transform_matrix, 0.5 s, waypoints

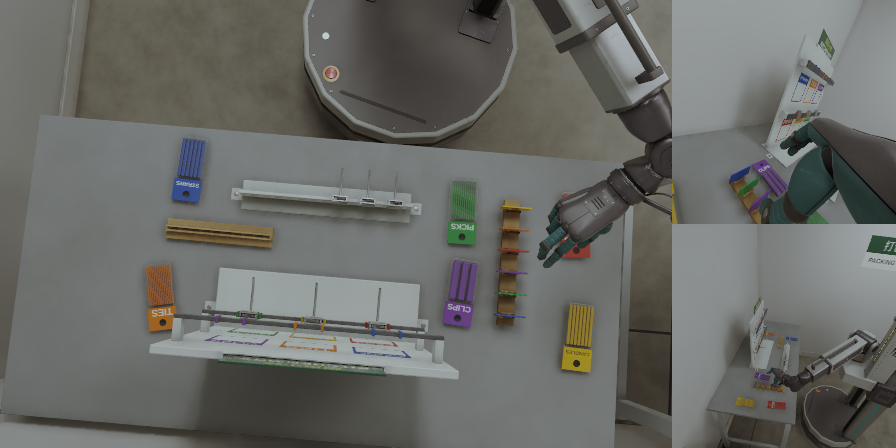R 556 398 928, 49 1 -87, 62 -71 34, 69, tips 15 5 122, 24 90 123, 6 89 123, -9 31 78, -19 32 70. Base. Camera 757 50 2066, -9 -3 -99, -34 94 0
matrix: 0.616 0.616 0.492 0.556 0.702 -0.712 0.013 0.398 0.358 0.337 -0.871 0.928; gripper: 0.069; thumb: 0.015 0.005 0.122; index: 0.024 0.090 0.123; middle: 0.006 0.089 0.123; ring: -0.009 0.031 0.078; little: -0.019 0.032 0.070
base: 0.000 0.000 0.000

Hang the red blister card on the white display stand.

matrix: 0.908 0.418 0.034 0.481 0.419 -0.907 -0.038 0.444 0.015 0.049 -0.999 0.831; middle: 0.006 0.090 0.123; little: -0.018 0.032 0.071
